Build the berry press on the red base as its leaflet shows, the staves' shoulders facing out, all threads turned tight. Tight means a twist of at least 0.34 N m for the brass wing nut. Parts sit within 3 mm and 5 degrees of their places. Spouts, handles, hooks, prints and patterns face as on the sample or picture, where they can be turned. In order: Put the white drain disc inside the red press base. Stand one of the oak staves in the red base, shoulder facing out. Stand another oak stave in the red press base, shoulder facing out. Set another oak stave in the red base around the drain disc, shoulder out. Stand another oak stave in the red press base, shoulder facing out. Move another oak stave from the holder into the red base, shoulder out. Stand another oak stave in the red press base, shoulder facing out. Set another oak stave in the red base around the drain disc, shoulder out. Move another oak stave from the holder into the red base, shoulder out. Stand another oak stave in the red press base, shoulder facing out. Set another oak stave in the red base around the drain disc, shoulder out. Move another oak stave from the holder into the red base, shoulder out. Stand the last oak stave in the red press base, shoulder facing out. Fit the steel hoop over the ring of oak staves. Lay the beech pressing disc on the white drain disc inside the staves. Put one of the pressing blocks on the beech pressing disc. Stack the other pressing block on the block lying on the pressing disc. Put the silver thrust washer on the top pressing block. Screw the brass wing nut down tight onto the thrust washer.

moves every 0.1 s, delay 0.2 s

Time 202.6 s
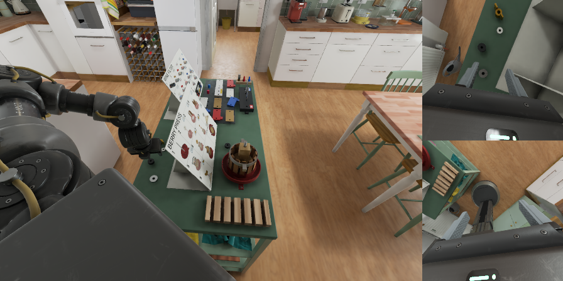C546 R581565252500600500578500438110e625498207 L434653371494592540599501512059e384559345 E538546

L497533481504491500500e525529513
L497527493e507520501
L497517500500498500500e499510497
hold
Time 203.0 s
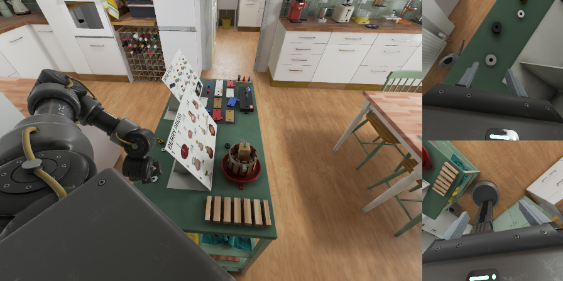C546 R581565251500600500578500438110e625498206 L432668357486588545595500531059e397569355 E538546

L500501500
hold
hold
hold
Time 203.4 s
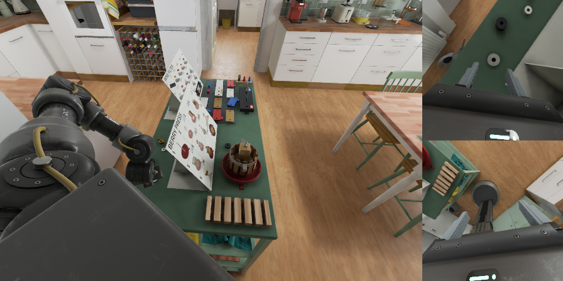C546 R581565251500600500578500438110e626498207 L432672357485588544595500533059e398572354 E538546

hold
L500499500
hold
hold
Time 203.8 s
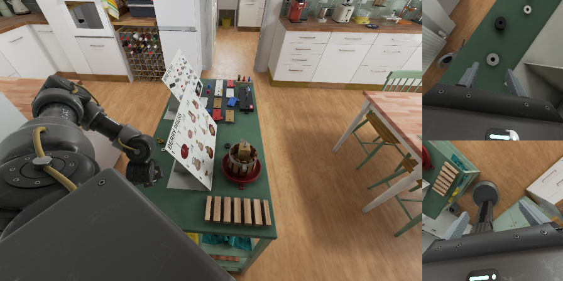C546 R581565251500600500578500438110e625498206 L432672357485588544595500533059e397572354 E538546

L500501501
L498507507
L496514512
L495520514
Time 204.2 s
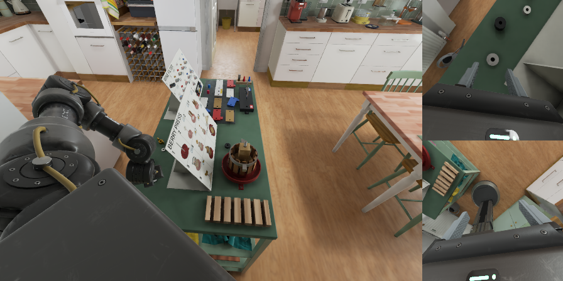C546 R581565251500600500578500438110e625498206 L432672358485588544595500533059e397572354 E538546

L495523513
L496520511
L498515508
L500508504
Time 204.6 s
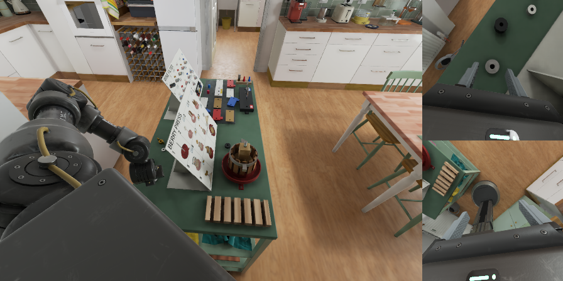C546 R581565251500600500578500438110e625498206 L430680363484588544594500533059e395573352 E538546

hold
hold
hold
hold
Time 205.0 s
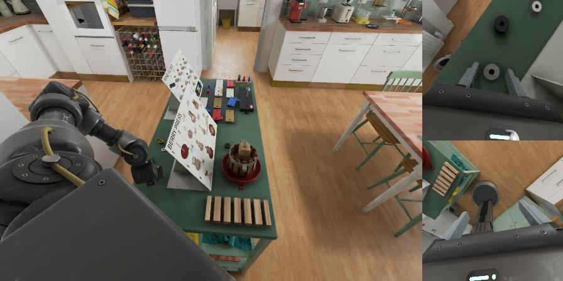C546 R581565251500600500578500438110e625498206 L430684365485588544595500533059e395575352 E538546

L500500500500500500460
L500500500500500500460
L500500500500500500460
L500499500500500500460
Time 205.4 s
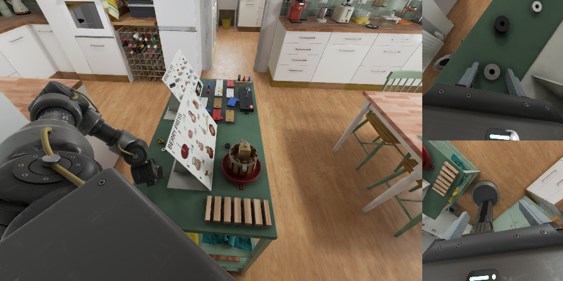C546 R581565251500600500578500438110e625498206 L430684365485588544595500533056e395575352 E538546

L500499500500500500490
L500500500500500500490
L500498500500500500490
L500489500
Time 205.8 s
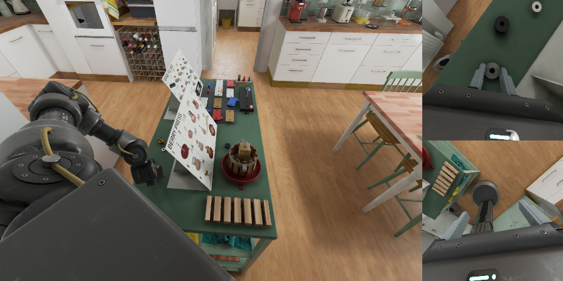C546 R581565251500600500578500438110e625498206 L430684365485588544595500533032e395574352 E538546

L500478500
L501468502
L502460506
L503455511
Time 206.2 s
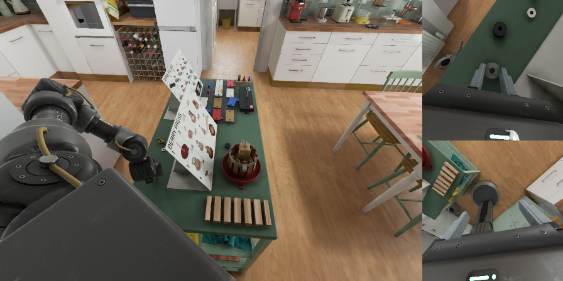C546 R581565251500600500578500438110e625498206 L430678365485588544595500532032e393572351 E538546

L504454517500501501500
L505453521
L505453521
L505458519
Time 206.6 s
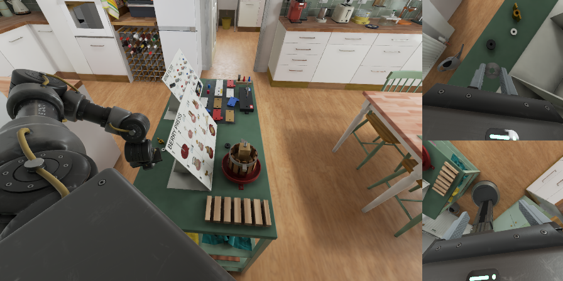C546 R581565251500600500578500438110e625498207 L431659371486589544595500531032e389565349 E538546

L504464516500501500500
L504469514e500485501
Re500500500 L504473513e503480503
L504475512e505479503
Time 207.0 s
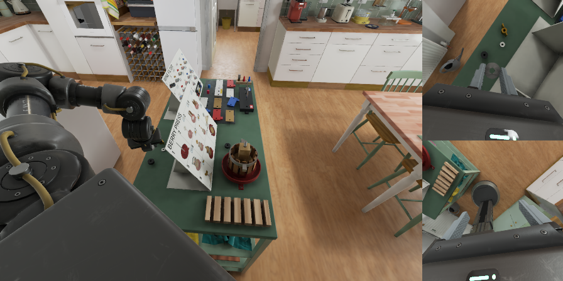C546 R581565251500600500578500438110e625498206 L433642378486589544595500531032e387559348 E538546

Re501500501 L503478510e504480502
L503478510e505481502
L507474512500501500500e505479502
L513465517500502500500e512472505
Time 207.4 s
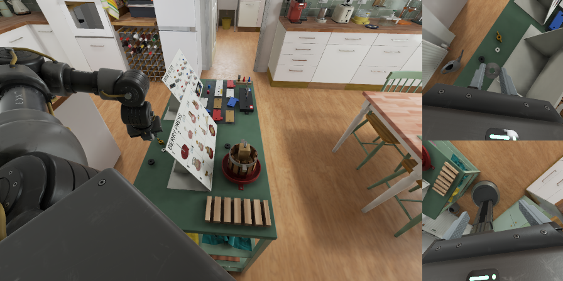C546 R581566251500600500578500438110e625498207 L434632383486589544595500530032e388551349 E538546

L523460521500503500500e520464509
L533464522500505500500e528464512
L542473520499506500500
L549482518499507500500
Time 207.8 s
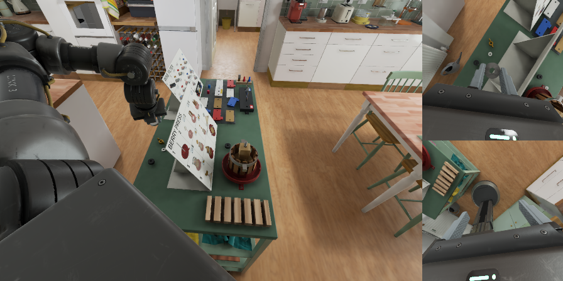C546 R581565251500600500578500438110e626498207 L442618390488589544596500527032e393540351 E538546

L552490515499508500500
L552495513499508500500
L552497512500508499500e545486512
L554498512500509499500
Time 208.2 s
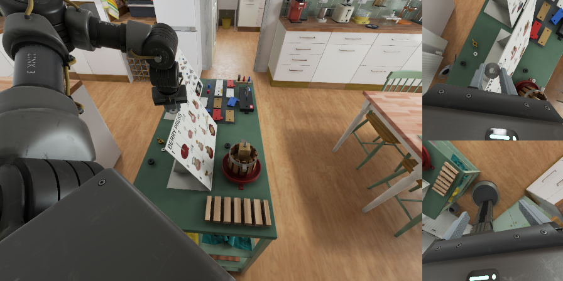C546 R581565251500600500578500438110e625498207 L462611398491589544599501517032e410527358 E538546

L554498511500509499500
L554499508499509499500
L554502503500510499500
L553505495500512499500e535508507
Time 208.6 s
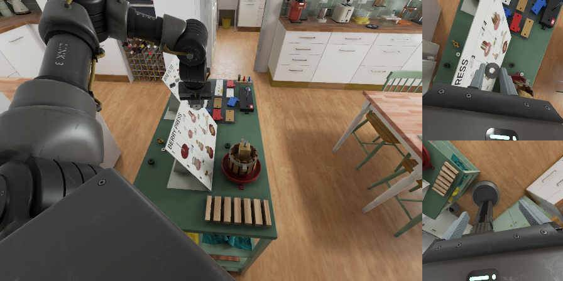C546 R581565251500600500578500438110e625498207 L485610403498590544600500504032e430523363 E538546

L548509485501514500500
L542514473501516500500
L535517464501517499500
L528518458501517499500
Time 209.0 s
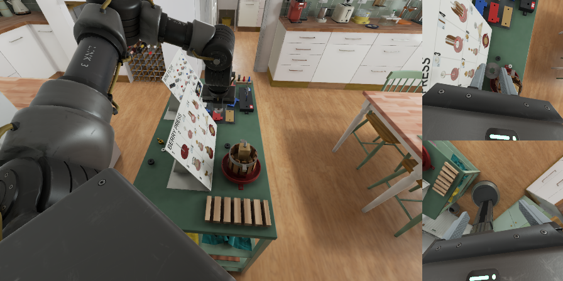C546 R581566251500600500578500438110e625498207 L506614399506590544599501486032e446525366 E538546

L522519459501515499500
L519520463501513499500e518508501
L515520472501510499500e519509500
L512522482501507500500
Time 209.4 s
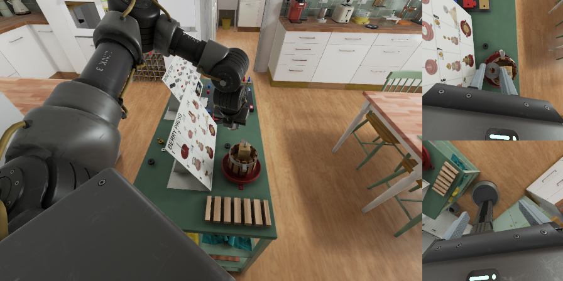C546 R581565251500600500578500438110e625498207 L518621382517589543593500463032e455529367 E538546

L509519491
L506514496
L502508499
L500504500
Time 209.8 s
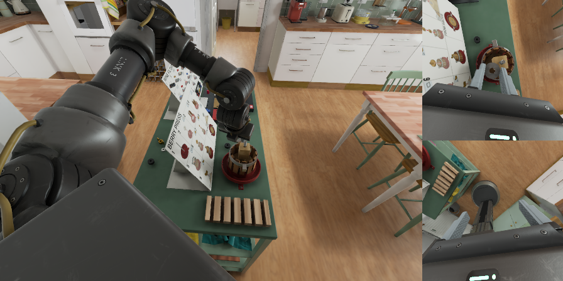C546 R581565251500600500578500438110e625498207 L523630375520588542590500456032e462533367 E538546

hold
hold
hold
hold
hold
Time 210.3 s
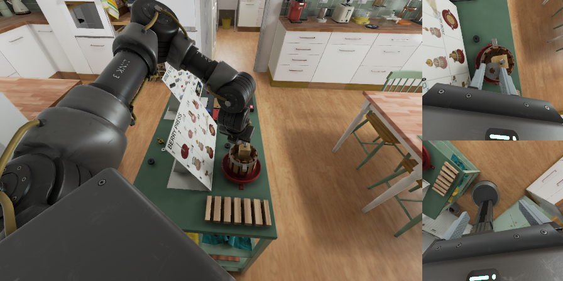C546 R581565251500600500578500438110e625498207 L523631375521588542590500456032e463535367 E538546

hold
L509500503
L518500507
L521501508
L518503507
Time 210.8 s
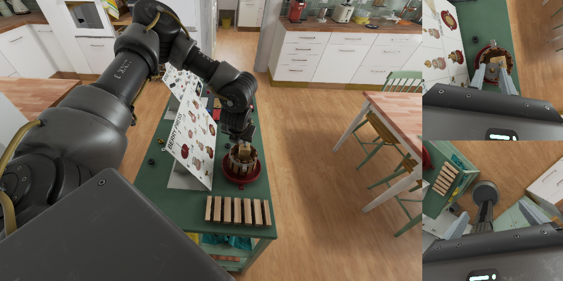C546 R581565251500600500578500438110e626498207 L526631376521588542590500456032e464535367 E538546

L511505504
L504507501
L499508500
L498508500
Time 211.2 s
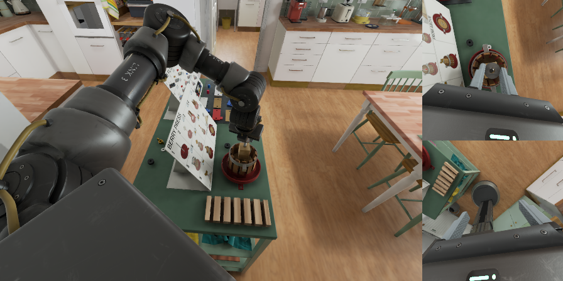C546 R581565251500600500578500438110e625498207 L532633379520588542590500456032e469537366 E538546

hold
hold
hold
hold
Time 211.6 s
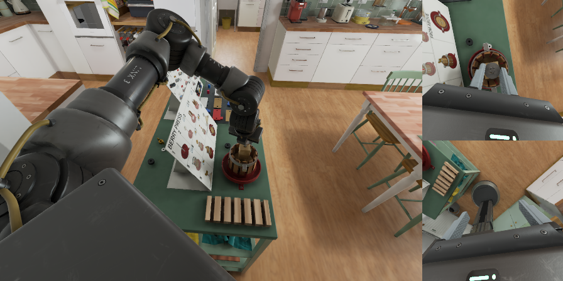C546 R581565251500600500578500438110e625498207 L532636379521588542590500456032e470540367 E538546

L500504499
L500509500
L500512500
L500511500e503505500
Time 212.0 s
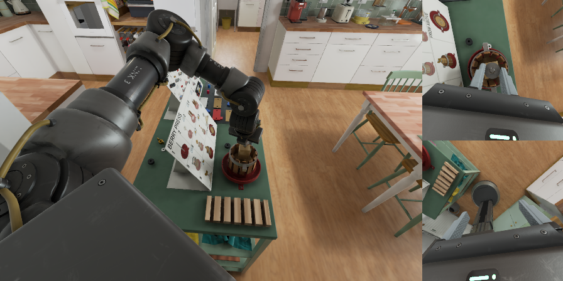C546 R581565251500600500578500438110e625498207 L532637379520588542590500456032e470540367 E538546

L500510500
L500509500
hold
hold
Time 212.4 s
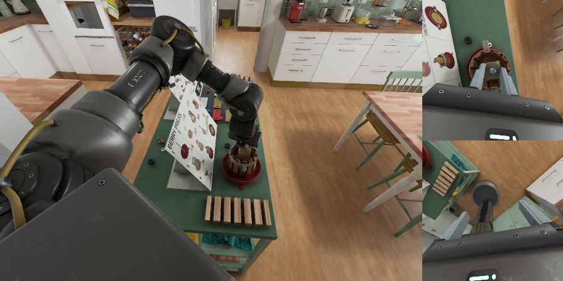C546 R581565251500600500578500438110e625498206 L532642379520588542590500456032e471543367 E538546

L499501500
hold
L500501500500500500522
hold
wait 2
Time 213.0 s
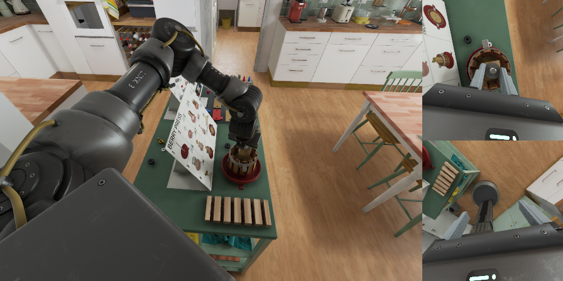C546 R581565251500600500578500438110e625498207 L532642379521588543590500456032e471544367 E538546

hold
hold
L499498500
L499489500
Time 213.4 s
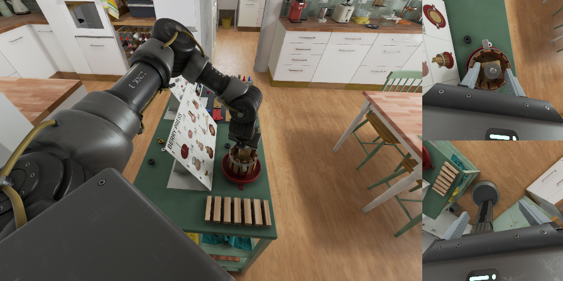C546 R581565251500600500578500438110e625498207 L532643379521588542590500456054e471544367 E538546

L499478500
L497468503498498499500
L493464508496494498500
L483475517492486497500
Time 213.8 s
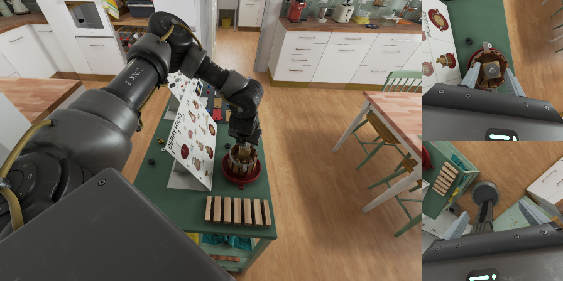C546 R581565251500600500578500438110e625498207 L532638379521588542590500456054e470541367 E538546

L473491525489480495500e468495504
L463496529488477495500
L456493527488477495500
L451489524489477496500
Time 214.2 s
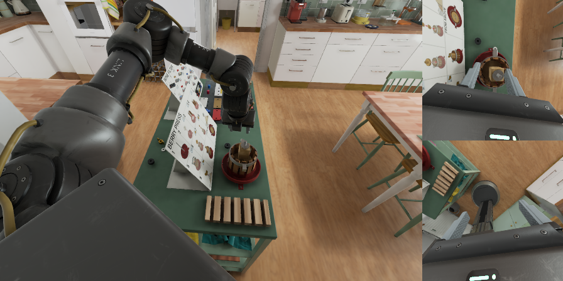C546 R581565252500600500578500438110e625498207 L523628387518592535597490477054e459535368 E538546

L450487521490478497500
L451485519491479498500
L452485519491479498500e465495494
L452485520491479499500
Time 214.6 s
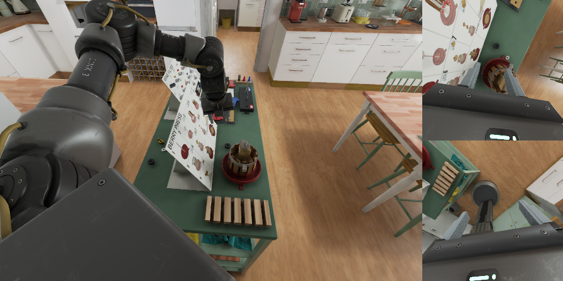C546 R581565251500600500578500438110e626498207 L503623397513596525598484512054e440535368 E538546

L451485520491479500500
L451485520491478500500
L450486520492478501500
L450488520493479502500
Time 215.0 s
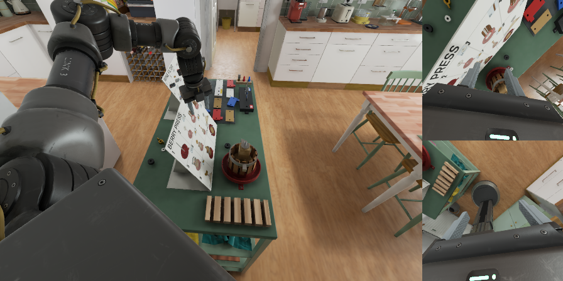C546 R581565251500600500578500438110e625498207 L484617404509598517590485540054e426533366 E538546

L451492519493480502500
L451502518494481502500e494503499
L452514516495483502500e495506500
L457528513496488502500
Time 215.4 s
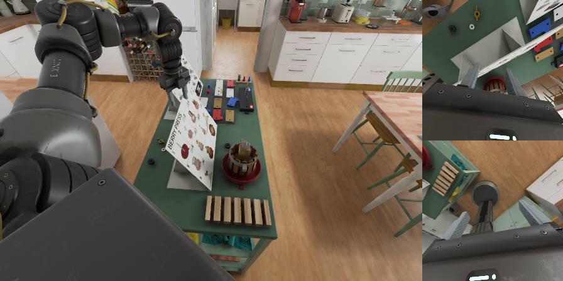C546 R581565251500600500578500438110e625498207 L461612413504600506571493570054e420534364 E538546

L464538510497492502500
L471545506499495501500
L476548504
L478550502
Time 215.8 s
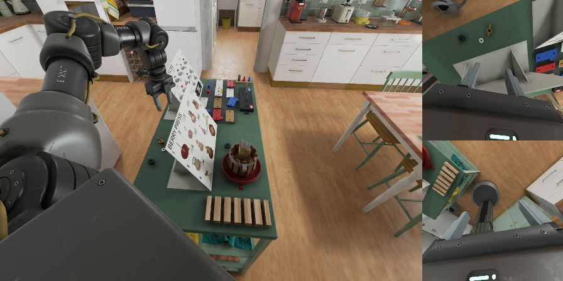C546 R581565251500600500578500438110e625498207 L443626418501600500558499581054e418539364 E538546

L479550502500499500500e497533502
L480550502e500535502
L479551502
L484548502
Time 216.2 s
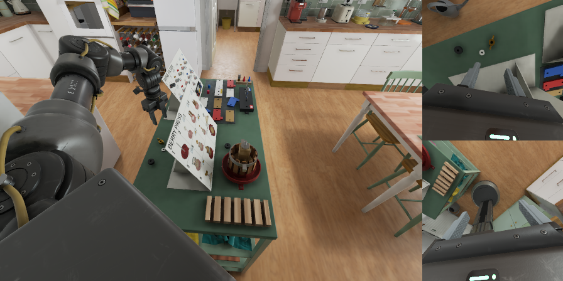C546 R581565251500600500578500438110e625498207 L434647420501600500557500582054e417552365 E538546

L489543502
L495533501500499501500
L498523500
L500512500501500500500
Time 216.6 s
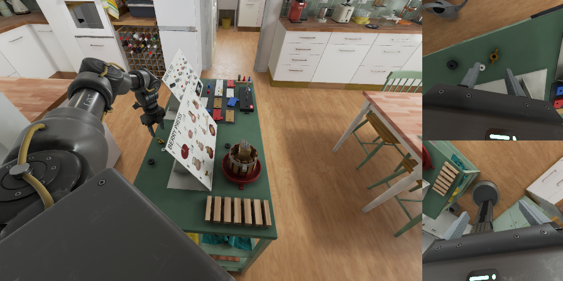C546 R581565251500600500578500438110e625498206 L427667420501600500556500583054e420565366 E538546

hold
hold
hold
L500503502500503500500
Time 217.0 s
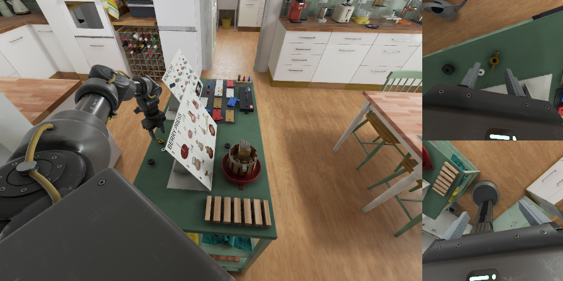C546 R581565251500600500578500438110e625498207 L427671420500600500556500583054e422570366 E538546

L500507504500505500500
L500514503500505500500
L500519502500503500500
L500521501500502501500
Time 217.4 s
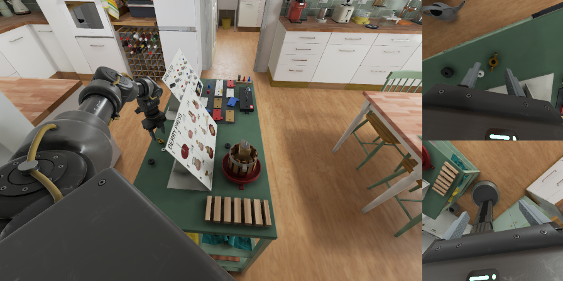C546 R581565251500600500578500438110e625498207 L427673421501600500560500580054e424571366 E538546

L500520501
L500517500
L500513500
hold
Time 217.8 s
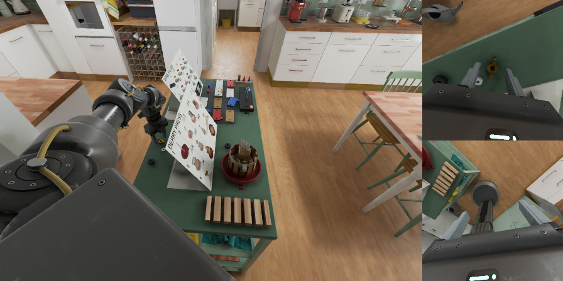C546 R581565251500600500578500438110e625498207 L427682422500600500562500579054e431580366 E538546

L500502500
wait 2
L500499500500500500460
L500499500500500500460
L500500499500500500460
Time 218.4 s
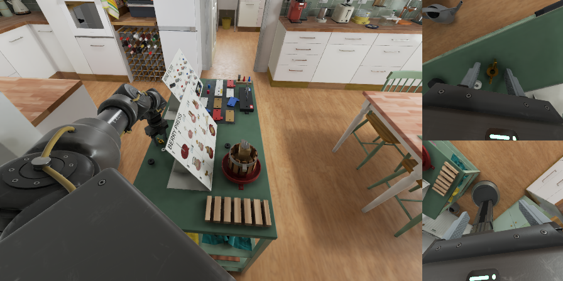C546 R581565251500600500578500438110e625498207 L427685422500600500562500579054e433584365 E538546

L500500499500500500460
L500500500500500500464
hold
L500498500
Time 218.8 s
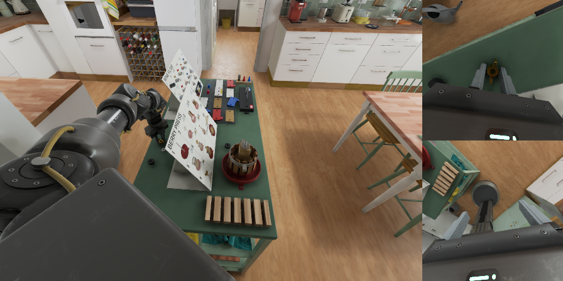C546 R581565251500600500578500438110e625498207 L427685422500600500562500579024e433583365 E538546

L500489500
L500477500
L501466499
L503459498
